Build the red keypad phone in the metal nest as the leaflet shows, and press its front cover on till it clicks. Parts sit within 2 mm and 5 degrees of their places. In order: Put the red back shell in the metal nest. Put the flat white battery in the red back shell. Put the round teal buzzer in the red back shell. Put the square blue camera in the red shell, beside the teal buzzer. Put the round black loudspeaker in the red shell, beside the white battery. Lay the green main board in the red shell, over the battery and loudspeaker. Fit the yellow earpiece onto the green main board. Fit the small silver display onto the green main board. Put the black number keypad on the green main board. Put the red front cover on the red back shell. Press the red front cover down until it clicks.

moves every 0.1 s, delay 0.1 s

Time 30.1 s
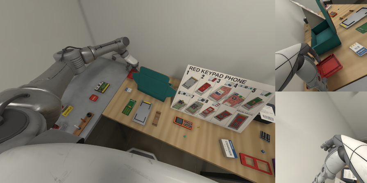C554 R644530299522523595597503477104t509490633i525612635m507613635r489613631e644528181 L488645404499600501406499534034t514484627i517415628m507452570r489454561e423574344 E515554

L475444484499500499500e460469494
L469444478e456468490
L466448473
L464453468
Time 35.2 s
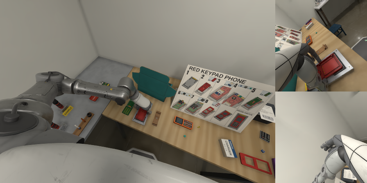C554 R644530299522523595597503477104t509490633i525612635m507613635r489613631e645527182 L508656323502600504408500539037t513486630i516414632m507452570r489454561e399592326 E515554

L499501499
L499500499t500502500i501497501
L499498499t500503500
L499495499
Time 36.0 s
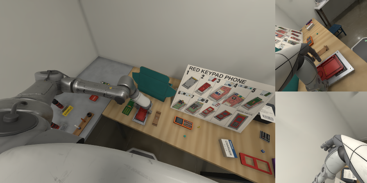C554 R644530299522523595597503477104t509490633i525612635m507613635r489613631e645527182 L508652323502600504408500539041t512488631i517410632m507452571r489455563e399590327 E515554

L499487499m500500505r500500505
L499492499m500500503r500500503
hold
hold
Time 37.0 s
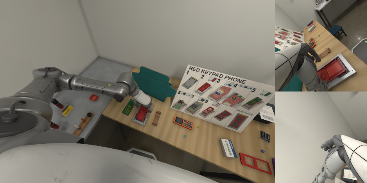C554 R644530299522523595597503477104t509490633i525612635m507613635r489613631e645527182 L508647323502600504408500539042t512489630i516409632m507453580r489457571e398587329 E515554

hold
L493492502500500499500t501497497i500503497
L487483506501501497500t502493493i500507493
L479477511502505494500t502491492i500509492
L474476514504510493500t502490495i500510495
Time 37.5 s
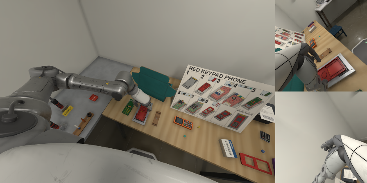C554 R644530299522523595597504477104t509490633i525612635m507613635r489613631e644527182 L506644325503600505408501539037t513486628i516413629m507453580r489456571e395584328 E515554

L473478516505514494500t499500502i500500501
L475481516506517496500t500498501i501503499m500500497r500500497
L479484515506518499500t499504500i500503499m500500501r500500501
L481487513506519501500t500499497i500501498m500500501r500500501
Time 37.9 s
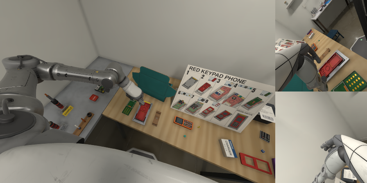C554 R644530299522523595597503477104t509490633i525612635m507613635r489613631e645527182 L496635331513599511417505556029t514481625i517419625m507453579r489456570e386569327 E515554

L482489512506519502500t500499498i500502500
L483490512506519503500t501496499i500501500
L485490513506519504500
L486491512505519505500t501496500
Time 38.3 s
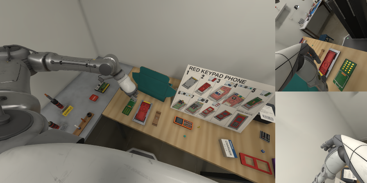C554 R644530299522523595597503477104t509490633i525612635m507613635r489613631e645527182 L489631337515598516435498576025t515479622i517423624m507453580r489456571e385561329 E515554

L486492512504519506500t500498499i500503499m500500499r500500499
L487494512504519506500t500499500i500501500m500499500r501500500e513489511
L488494513504519506500t500499500i500499500m500500501r500500501
L488495513503519506500i500499500m500500501r500500501
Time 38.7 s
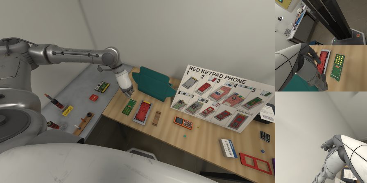C554 R644530299522523595597503477104t509490633i525612635m507613635r489613631e645527182 L483627342514597518459489590021t515476622i517425623m507453580r489456571e388556332 E515554

L489496513503519505500
L489497513503519505500
L490497513503519506500
L491498513503519506500
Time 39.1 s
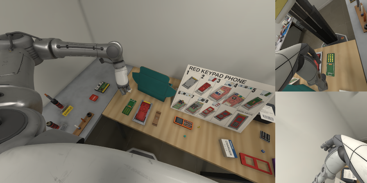C554 R644530299522523595597503477104t509490633i525612635m507613635r489613631e645527182 L478626348513597519486483597021t515475622i517424623m507453581r489456572e393554335 E515554

L491500515503519506500
L492503517503519505500
L493507522502519504500
L495513526500517503500
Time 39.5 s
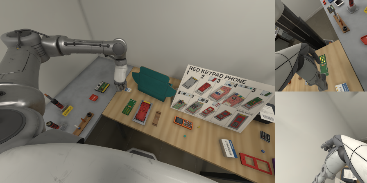C554 R644530299522523595597503477104t509490633i525612635m507613635r489613631e645527182 L475626354511598519514479597021t515475622i517424623m507453581r489456572e398553339 E515554

L499520527495511497500
L503525524489505491500e517517506
L505527520486502488500
L506527516486502488500
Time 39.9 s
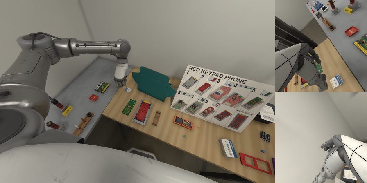C554 R644530299522523595597503477104t509490633i525612635m507613635r489613631e644527182 L475634365518598509530486594021t515475622i517424623m507453581r489456572e405558342 E515554

L507528511488502489500
L507528508490501491500
L505525505494500495500
L503520503498500497500
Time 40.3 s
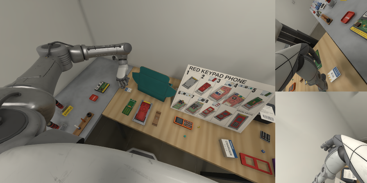C554 R644530299522523595597503477104t509490633i525612635m507613635r489613631e645528181 L479645369533594490532499595021t515475622i517424623m507453581r489456572e413569343 E515554

L501511500
hold
hold
L499499500
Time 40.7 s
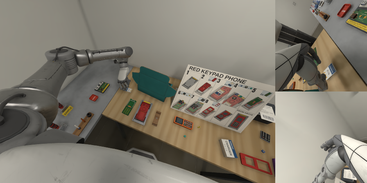C554 R644530299522523595597503477104t509490633i525612635m507613635r489613631e644528181 L480651370536593488532500595021t515475622i517424623m507453581r489456572e416573343 E515554

L499500500
L499503500
L498507500
L498511500
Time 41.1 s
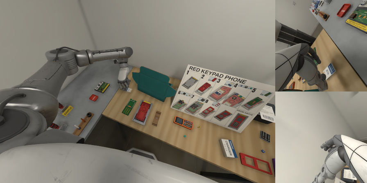C554 R644530299522523595597503477104t509490633i525612635m507613635r489613631e644528181 L480652370536593488532500595021t515475622i517424623m507453581r489456572e416573343 E515554

L499513499
L499514499
L499513499
L499510499e507503501
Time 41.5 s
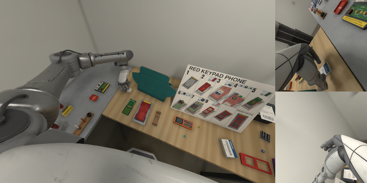C554 R644530299522523595597503477104t509490633i525612635m507613635r489613631e644528181 L480657370536593488532500595021t515475622i517424623m507453581r489456572e418576342 E515554

L499507499
L499504500
L499503499
hold
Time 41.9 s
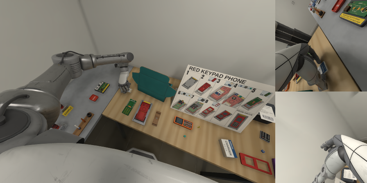C554 R644530299522523595597503477104t509490633i525612635m507613635r489613631e644528182 L479660370536593488532500595021t515475622i517424623m507453581r489456572e419578342 E515554

Lt500498500
Lt501495500i500504501
hold
Lt501495500
Lt501495500i501504500
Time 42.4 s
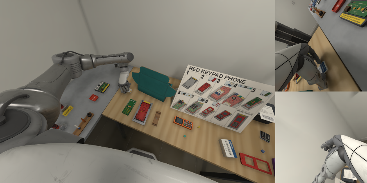C554 R644530299522523595597503477104t509490633i525612635m507613635r489613631e644528182 L479660370535593488532500595017t516472622i517425623m507453581r489456572e419578342 E515554

Lt500501500i500500501
Lt500498499i500503499m500500498r500500498
Lt500497499i501504499m500500496r500500497
Lr500500497
Lm500500497r500500497
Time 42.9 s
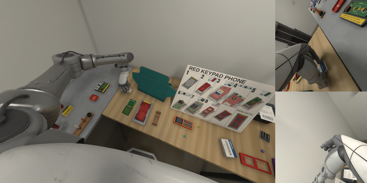C554 R644530299522523595597503477104t509490633i525612635m507613635r489613631e644527182 L479660370535593488531500595015t516470622i517425623m507453579r489456570e420578342 E515554

Lm500500497r500500497
Lm500500497r500500497
Lm500500497r500500497
hold
L498502499501499501500m500499498r500499498
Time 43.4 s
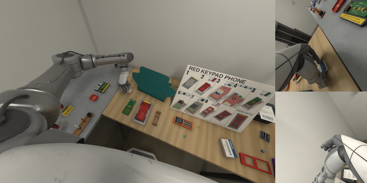C554 R644530299522523595597503477104t509490633i525612635m507613635r489613631e644527182 L479660370535593488531500595015t516470622i517425623m507453574r489456566e420578342 E515554

L497502498501497503500
L495501497502494505500
L494501495502491506500
L492501493502488508500
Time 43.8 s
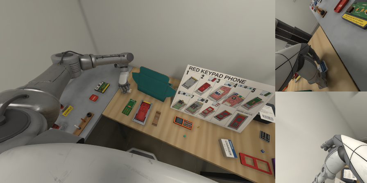C554 R644530299522523595597504477104t509490633i525612635m507613635r489613631e644527182 L479660370532594491527500596015t516470622i518426622m507452572r489455564e418577342 E515554

L492500492502486509500
L492500491501485510500
L492500491501485511500
L492500492500485511500
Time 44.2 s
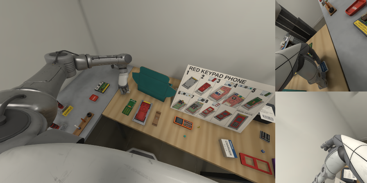C554 R644530299522523595597503477104t509490633i525612635m507613635r489613631e645528181 L476660368521598498509500600015t516471622i518426623m507452572r489455564e413576341 E515554

L492500493500486510500
L493500494499487509500
L494500494499489508500e499496501
L496501495499492506500e502498502
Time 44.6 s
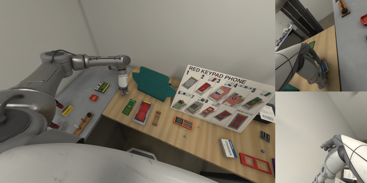C554 R644530299522523595597503477104t509490633i525612635m507613635r489613631e644528181 L473660365506600501489500599015t516470622i518426623m507452572r489455564e410574340 E515554

L497501497499495503500e501499501
L498501498499497501500
hold
L498500499500500500500
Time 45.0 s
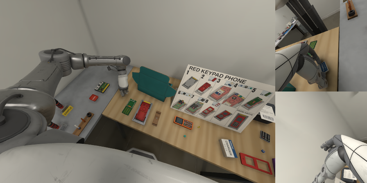C554 R644530299522523595597504477104t509490633i525612635m507613635r489613631e644528182 L472660364500600500480500598015t516470622i518426623m507452572r489455564e410573341 E515554

hold
L498499500
L499498500
L499498500
L499497499i500501500
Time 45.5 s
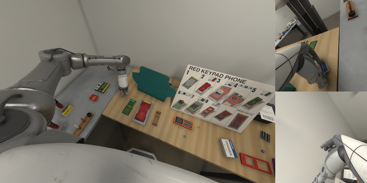C554 R644530299522523595597503477104t509490633i525612635m507613635r489613631e644528182 L471660364500600500480500598015t516470622i518426623m507452572r489455564e410572341 E515554

L499495499m500501501r500500501
L499492499i500502500
L500487498
L502480496
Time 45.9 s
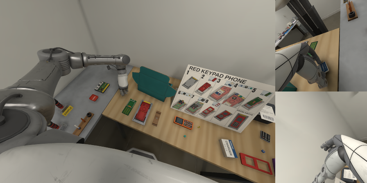C554 R644530299522523595597503477104t509490633i525612635m507613635r489613631e645528181 L471658364500600500480500598014t516469622i518426623m507453573r489455564e409572340 E515554

L506471490500498500500
L510465483500495500500
L515468476500490500500
L518475471500485500500e488487497
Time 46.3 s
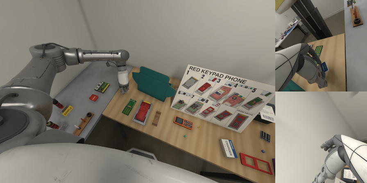C554 R644530299522523595597503477104t509490633i525612635m507613635r489613631e644528181 L474647360500600500477500597014t516469622i518426624m507453573r489455565e406566340 E515554

L519482470499482499500e488490496
L518488471499481499500
L517493473499481499500t501497499i500504499
L517495474500481499500t501496499
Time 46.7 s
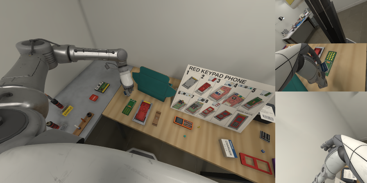C554 R644530299522523595597503477104t509490633i525612635m507613635r489613631e644528182 L482639349499600500455499589014t516469622i518426624m507453573r489455565e400561338 E515554

L517497473500480499500m500500499r500500499
L517499473500480499500
L517501474500481499500
L518503473500481499500
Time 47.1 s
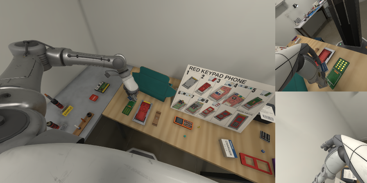C554 R644530299522523595597503477104t509490633i525612635m507613635r489613631e645528182 L489638338499600500432499574014t516469622i517426624m507453572r489455564e396562336 E515554

L518506472500481499500
L518509471500481499500
L519516470500482499500
L519522470500485499500
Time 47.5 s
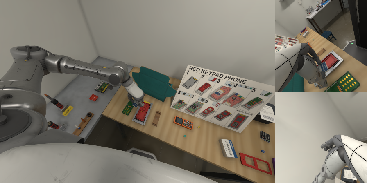C554 R644530299522523595597503477104t509490633i525612635m507613635r489613631e645527182 L497640327499600500415499553014t516469622i517426624m507453572r489455564e394567334 E515554

L516526475500490498500
L511527483
L505524491500498499500
L501518496t501497500
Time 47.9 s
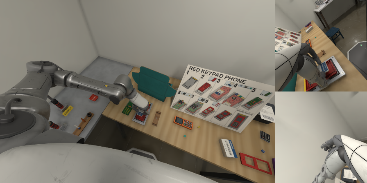C554 R644530299522523595597503477104t509490633i525612635m507613635r489613631e645527182 L504650318500600499408500539014t516469622i517426624m507453572r489455564e397582330 E515554

L499509498t501498500
L499503499m500500501r500500501
L499500499501500500500t501497499i500503499
hold
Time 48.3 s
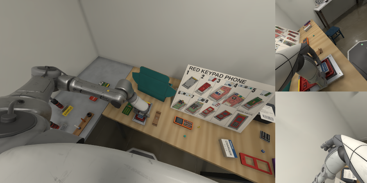C554 R644530299522523595597503477104t509490633i525612635m507613635r489613631e645527182 L505655317500600499408500538014t516469622i517426624m507453572r489455564e397585329 E515554

hold
L499499500497500500500
L498499499494500500500
L498499499494500500500e503491506
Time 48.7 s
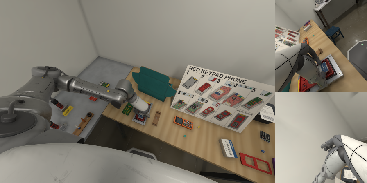C554 R644530299522523595597503477104t509490633i525612635m507613635r489613631e645527182 L505655316500600498408500538014t516469622i517426624m507453573r489455565e397585329 E515554

L499500499496500500500
L499501500
L499501499
L499501499
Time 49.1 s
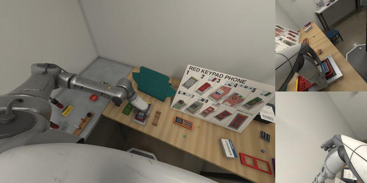C554 R644530299522523595597503477104t509490633i525612635m507613635r489613631e645527182 L504655316499600492408502538014t516469622i517426624m507453573r489455565e398583330 E515554

hold
hold
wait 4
Lt501498499i500502499
L499500499t500499500i500501500
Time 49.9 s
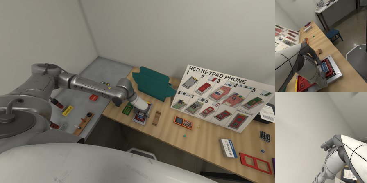C554 R644530299522523595597503477104t509490633i525612635m507613635r489613631e645527182 L504656316499600492408502538014t516469622i517426624m507453573r489455565e398583330 E515554

Lt500501500i500499500
hold
L499499499t500502500
Li500498500
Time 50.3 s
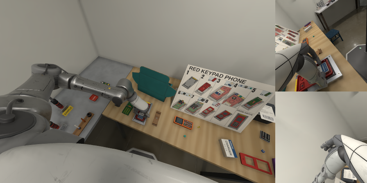C554 R644530299522523595597503477104t509490633i525612635m507613635r489613631e645527182 L504656316499600492408502538015t516471622i517425624m507453573r489455565e398583330 E515554

Lt500503500m500500501r500500501
Lt500503500i500499500m500500503r500501502
Li500501500
L499498499t500502500i500501500
L499496499
L499493500m500500501r500500501
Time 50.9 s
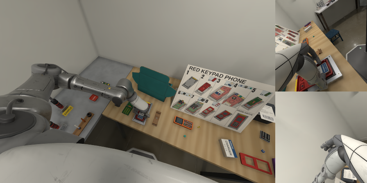C554 R644530299522523595597503477104t509490633i525612635m507613635r489613631e645527182 L504656316499600492408502538018t516473622i517425624m507453576r489456566e398583330 E515554

L500491499t500499500i500502500m500500505r500500505
L503487497503500498500t501495500i501505500
L507485494506500495500m500500503
L512486490511500491500t501495500i501505500
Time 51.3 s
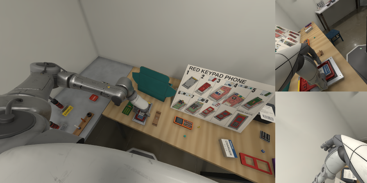C554 R644530299522523595597503477104t509490633i525612635m507613635r489613631e645527182 L505652316500600494408503538017t516473622i518427624m507453580r489457570e397582331 E515554

L518488486515502487500t501496500i500505500
L527489480517504482500t500499500i500502499
L536491477517506481500t500496499i500504498m500500497r500500497
L545493474512509485500t500498500i500501500m500500501r500501500
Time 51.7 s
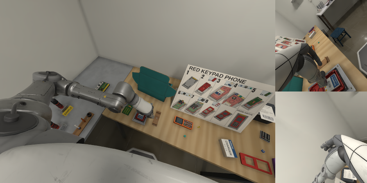C554 R644530299522523595597503477104t509490633i525612635m507613635r489613631e645527182 L514647311518598512410511542009t517467622i518432624m507453580r489456571e397593324 E515554

L552495473506511491500i500503500m500500499r500500499
L555497474502512496500t500498500i500503500m500500498r500499498
L556498473500512498500t500500501i500500501m500500501r500500501
L556499473498512502500
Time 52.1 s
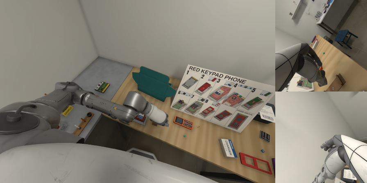C554 R644530299522523595597503477104t509490633i525612635m507613635r489613631e645527182 L535644302534592519419518556005t517465622i518435623m507453578r489456570e414606324 E515554

L554501474496512507500t500501500i500498500
L548503478494509514500
L540503483493506519500
L530504487493504520500
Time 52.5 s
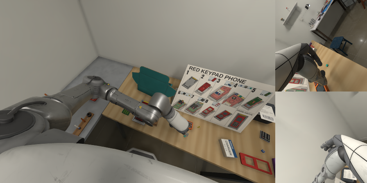C554 R644530299522523595597503477104t509490633i525612635m507613635r489613631e644527182 L558645291527596510427514567006t517465622i519433623m507453580r489457571e445602334 E515554

L521505490494502517500
L514507493496501512500
L509507495498500507500
L504505497499500503500
